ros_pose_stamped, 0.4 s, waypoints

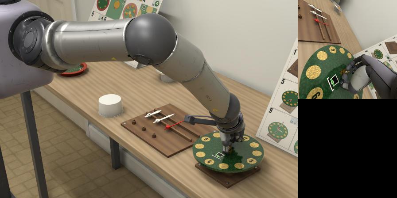R 428 -360 60, 0 0 -100, 89 45 0, 6, tips 13 26 90, 15 50 92, 6 37 53, -8 36 47. Base. Camera -325 -1058 747, 52 72 -47, 80 -60 -4
pose: {position: {x: 0.4275, y: -0.3602, z: 0.0600}, orientation: {x: -0.526, y: -0.851, z: -0.001, w: 0.001}}
gripper: {position: 0.0057}
thumb: {thumb_x: 0.0133, thumb_y: 0.0255, thumb_z: 0.0901}
index: {index_x: 0.0150, index_y: 0.0504, index_z: 0.0916}
middle: {middle_x: 0.0056, middle_y: 0.0374, middle_z: 0.0530}
ring: {ring_x: -0.0083, ring_y: 0.0358, ring_z: 0.0472}
base: {forward: 0.0000, left: 0.0000, turn_left: 0.000}

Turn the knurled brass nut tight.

pose: {position: {x: 0.4250, y: -0.3624, z: 0.0585}, orientation: {x: -0.811, y: -0.585, z: 0.000, w: 0.001}}
gripper: {position: 0.0000}
thumb: {thumb_x: 0.0154, thumb_y: 0.0331, thumb_z: 0.0872}
index: {index_x: 0.0160, index_y: 0.0427, index_z: 0.0877}
middle: {middle_x: 0.0056, middle_y: 0.0369, middle_z: 0.0536}
ring: {ring_x: -0.0082, ring_y: 0.0354, ring_z: 0.0474}
base: {forward: 0.0000, left: 0.0002, turn_left: 0.000}
